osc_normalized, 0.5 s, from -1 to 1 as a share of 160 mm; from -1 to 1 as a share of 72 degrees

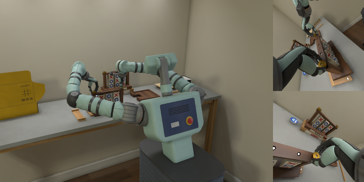R 607 64 971, 1 0 -100, 89 -45 1, 20, tips 12 22 104, 18 54 105, 3 55 104. L 600 275 972, 1 -1 -100, -28 96 -1, 19, tips 13 -23 104, 18 -56 105, 3 -54 104. Base. Camera -873 755 1526, 82 -46 -34, -48 -88 2

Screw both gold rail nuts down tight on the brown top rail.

[-0.010, -0.004, -0.002, 0.000, 0.001, 0.448, 0.32, -0.009, -0.059, 0.009, 0.003, 0.044, 0.004, 0.000, 0.032, 0.003, 0.001, -0.005, -0.006, 0.005, 0.007, 0.519, 0.34, -0.004, 0.063, 0.005, 0.001, -0.046, 0.006, -0.001, -0.035, 0.002, 0.000, 0.000, 0.000]
